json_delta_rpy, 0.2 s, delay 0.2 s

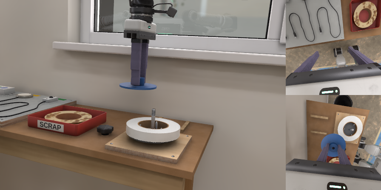R 549 -235 154, 1 0 -100, -100 -1 -1, 35. L 341 185 181, 0 0 -100, 0 -100 0, 128. Base. Camera -161 -528 253, 92 36 -18, 37 -93 6

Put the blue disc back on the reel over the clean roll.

{"right": {"position": {"x": -30.2, "y": -29.6, "z": -6.0}, "grip": 0.20}}
